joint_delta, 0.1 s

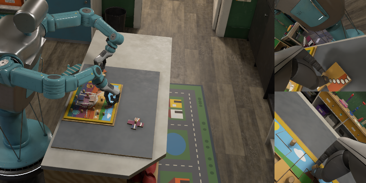R joints 122 31 -111 103 62 -61 76, 629 -108 40, -4 -2 -100, 99 12 -5, 2, tips 15 34 124, 16 57 125, 7 44 68. L joints 108 44 -94 89 125 -85 -93, 513 188 36, 0 0 -100, 71 71 0, 1, tips 15 -35 125, 16 -57 126, 7 -44 70. Torso joints 97. Base. Camera 842 -1584 1271, -4 79 -61, 99 10 6

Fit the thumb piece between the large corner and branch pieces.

R501501500501500499501499t500499500i500500500m500500500 L538505494511525500533499t501496499i501506498m500500499 T499
